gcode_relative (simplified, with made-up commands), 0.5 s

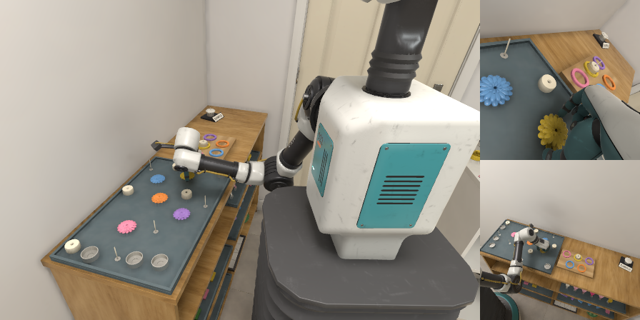R 407 -466 48, 1 -1 -100, 12 -99 1, 35, tips 15 11 124, 15 79 126, 7 44 66, -10 41 60, -22 40 54. Base. Camera 234 415 650, -3 -85 -52, -100 1 4

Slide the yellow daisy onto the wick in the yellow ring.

G91 G1 X-13.0 Y-109.4 Z33.6 A-0.3 B-0.1 C6.0 S20.5
